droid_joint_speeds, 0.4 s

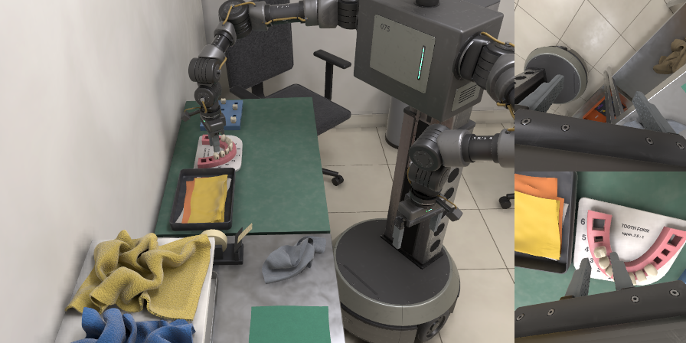R joints 85 47 -106 83 -70 -1 -42, 541 -408 88, 0 0 -100, -20 -98 0, 31. L joints 100 52 -120 132 -69 -9 -112, 379 328 148, 0 -1 -100, 99 -14 0, 108. Torso joints 763. Base. Camera 1190 850 1096, -42 -65 -63, -82 58 -5

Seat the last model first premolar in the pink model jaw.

[0.04, 0.22, -0.08, 0.22, 0.06, -0.03, -0.60, 0.72, 0.00, 0.00, 0.00, 0.00, 0.00, 0.00, 0.00, 0.02, 0.000, 0.000, 0.000, 0.000]
